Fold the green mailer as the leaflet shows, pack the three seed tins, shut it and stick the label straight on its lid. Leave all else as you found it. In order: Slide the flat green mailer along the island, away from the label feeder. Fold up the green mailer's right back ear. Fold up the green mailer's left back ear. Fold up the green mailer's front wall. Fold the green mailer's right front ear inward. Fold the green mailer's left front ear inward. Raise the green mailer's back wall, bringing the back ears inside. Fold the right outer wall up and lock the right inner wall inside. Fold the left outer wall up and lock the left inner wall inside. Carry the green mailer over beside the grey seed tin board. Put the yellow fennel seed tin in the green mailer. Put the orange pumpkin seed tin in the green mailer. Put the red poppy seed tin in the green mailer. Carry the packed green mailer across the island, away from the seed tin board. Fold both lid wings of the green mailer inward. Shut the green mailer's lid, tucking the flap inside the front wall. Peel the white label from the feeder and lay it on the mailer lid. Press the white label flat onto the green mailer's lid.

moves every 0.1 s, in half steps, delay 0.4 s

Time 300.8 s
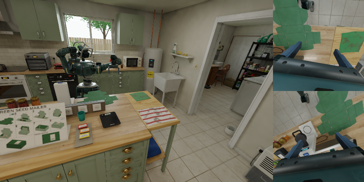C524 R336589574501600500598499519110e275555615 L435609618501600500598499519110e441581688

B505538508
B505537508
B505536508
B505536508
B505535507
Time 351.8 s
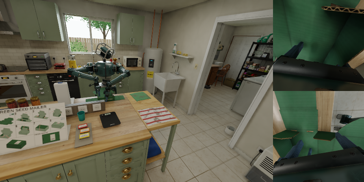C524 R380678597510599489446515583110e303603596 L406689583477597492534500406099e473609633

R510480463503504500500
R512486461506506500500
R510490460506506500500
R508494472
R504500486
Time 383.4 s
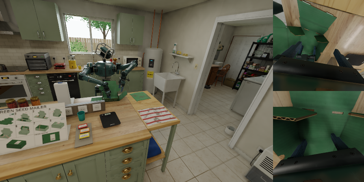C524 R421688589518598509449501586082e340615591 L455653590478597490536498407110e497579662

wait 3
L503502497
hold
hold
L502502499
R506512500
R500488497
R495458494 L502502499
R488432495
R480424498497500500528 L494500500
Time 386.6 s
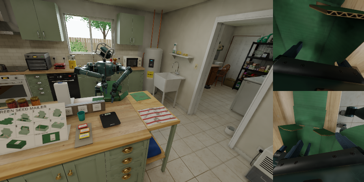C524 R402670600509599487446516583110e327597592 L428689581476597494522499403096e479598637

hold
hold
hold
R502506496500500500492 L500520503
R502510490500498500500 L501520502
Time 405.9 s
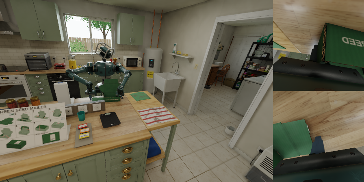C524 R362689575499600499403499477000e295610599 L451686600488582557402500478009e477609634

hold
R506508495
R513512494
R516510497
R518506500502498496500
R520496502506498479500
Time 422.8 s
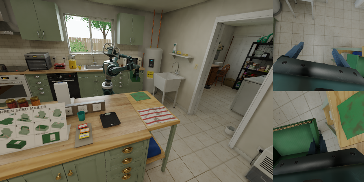C524 R510650693500600500523500403009e485583623 L498627799549587511522500403098e412578839

B516503502
B524504503
B531506504
B538507505
B545508506
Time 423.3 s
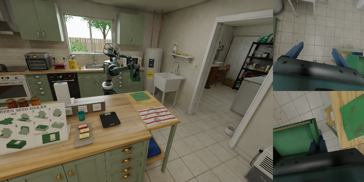C524 R513650696501600500525500403009e490583626 L500626801549586512524500403098e413578840

B550509506
B555511507
B559512508
B564512508
B567512508
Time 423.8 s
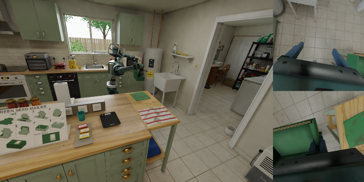C524 R536650709500600500527500404009e511583636 L521627814548587513526500403098e431578850

B569513509
B570514509
B570514509
B570513509
B569513509
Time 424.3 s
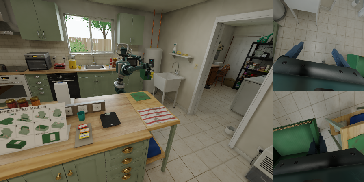C524 R565650726500600500529500404009e545583655 L548627831548587514528500404098e459578866

B568513508
B564512508
B561512508
B556511507
B551510506
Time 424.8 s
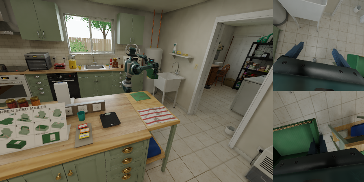C524 R603650750500600500533500406009e582583676 L581627854547587516532500405098e488578884

B546508506
B540507505
B533506504
B525505503
B518504503
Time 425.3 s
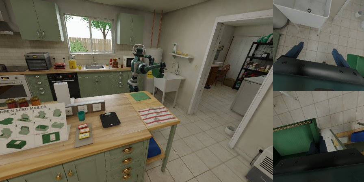C524 R628650767500600500535500406009e610583694 L604627871547587517534500406098e511578899

B511502502
B505501500
B503500495
B507500489
B513499482
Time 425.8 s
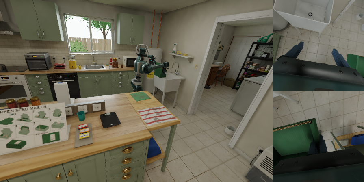C524 R637650774500600500536500407009e622583702 L612627878547587517535500406098e521578905

B519499475
L503502500 B524499468
B528500462
R500500500 B532499456
B537499450
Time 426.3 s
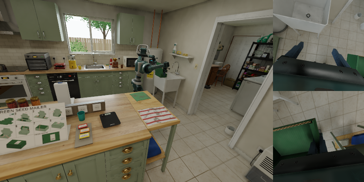C524 R642650770500600500531500405009e623583698 L622627874548587515530500405098e532578907

B541498445
B544497440
B547497435
B551497430
B553497427
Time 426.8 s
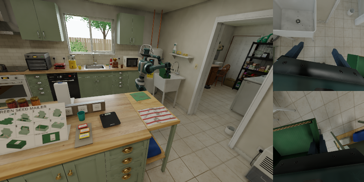C524 R656650755500600500514500401009e626583687 L655627861550587507514500401098e572578909

B556496424
B558496421
B559495419
B560495417
B562495415
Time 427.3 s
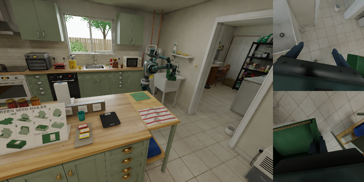C524 R674650723500600500485500401009e625583669 L704627825549587492484500401098e632578897

B562495416
B562495415
B561495416
B560496418
B559496419
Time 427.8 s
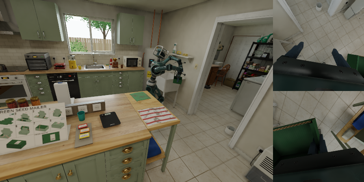C524 R682650689500600500458500409009e619583649 L739627779545587478457500410098e696578864

B557496421
B555496425
B553496428
B550497431
B547497435
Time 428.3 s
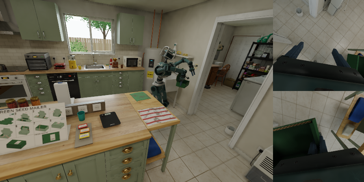C524 R678650648500600500430500429009e607583633 L762627713535587465429500429098e746578813

B543498441
B539498446
B535498451
B532498457
B527499463
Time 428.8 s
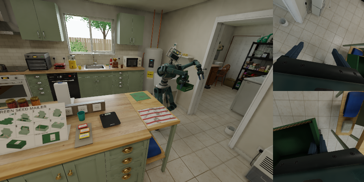C524 R668650622500600500416500446009e594583622 L765627667526587458415500447098e774578762

B522500470
B517500476
B512500483
B507500490
B503500497
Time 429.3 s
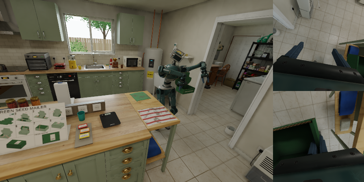C524 R657650605500600500408500461009e585583617 L760627634519587454408500461098e784578728

B504500500
B508500501
B514500500
B520500500
B526500500
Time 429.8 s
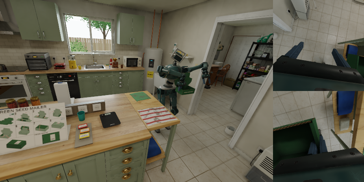C524 R656650602500600500407500463009e583583616 L759626629518587453407500464098e786578720

B531500500
B535500500
B540500500
B545500500
B549500500
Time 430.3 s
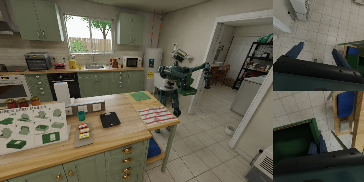C524 R660650592500600500407500463009e587583605 L763627618518587453407500464098e790578709

B553500500
B556500500
B560500500
B563500501
B566500501
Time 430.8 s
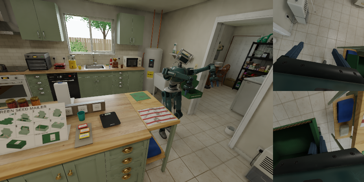C524 R670650566500600500407500463009e596583582 L773627592518587453407500464098e799578686

B568500500
B570500500
B572500500
B573500500
B574500500
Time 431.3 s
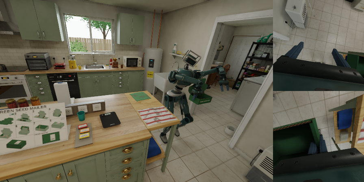C524 R683650533500600500407500463009e609583550 L786627559518587453407500464098e812578654

B574500501
B574500501
B575500500
B573500500
B572500500
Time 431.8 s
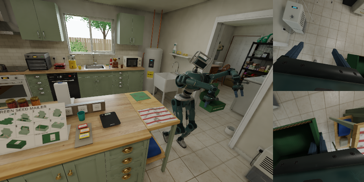C524 R696650499500600500407500463009e624583513 L800627526518587453407500463098e826578618

B570500501
B568500501
B566500500
B564500500
B561500500
